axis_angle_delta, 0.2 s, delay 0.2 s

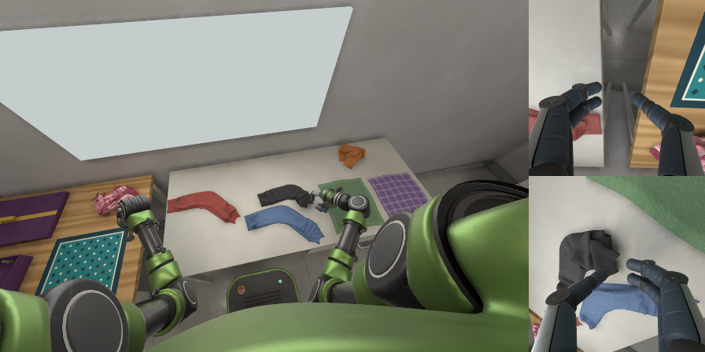R 426 -336 871, 29 21 -93, -77 -53 -36, 25, tips 0 -21 144, 12 21 146, -12 21 146. L 440 455 883, 0 0 -100, 3 100 0, 42, tips 0 30 145, 12 -29 147, -12 -29 147. Base. Head -11 57. Camera 101 -13 1701, 53 -10 -84, -19 -98 0

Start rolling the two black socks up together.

right position: 0.0 0.0 -2.5; rotation: 0.57 -0.81 0.12 14.7; gripper: 1.6; thumb: 0.0 0.3 0.0; index: 0.0 -0.4 0.0; middle: 0.0 -0.4 0.0
left position: 0.0 0.0 -0.1; gripper: 4.2; thumb: 0.0 0.0 0.0; index: 0.0 0.0 0.0; middle: 0.0 0.0 0.0
base: 0.0 0.0 0.0
